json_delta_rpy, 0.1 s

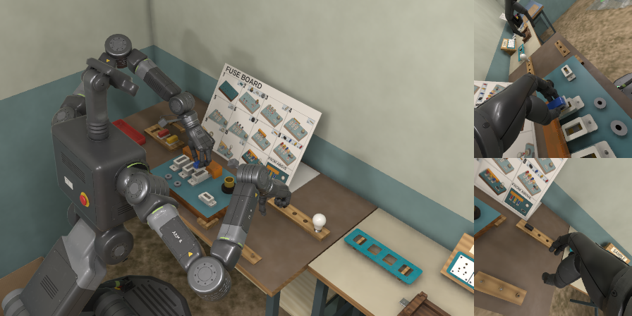R 358 -417 171, 0 1 -100, 100 -1 0, 49, tips 15 14 124, 24 79 126, 6 79 126, -10 40 66, -21 39 60. L 373 -41 118, 0 0 -100, -1 100 0, 15, tips 15 -31 124, 24 -60 125, 6 -61 125, -10 -43 56, -22 -42 51. Base. Camera -507 -1193 1272, 53 58 -62, 74 -67 1

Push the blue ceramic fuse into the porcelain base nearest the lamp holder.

{"right": {"grip": 0.51}, "left": {"position": {"x": 0.0, "y": -0.2, "z": -0.5}, "grip": 0.00}}
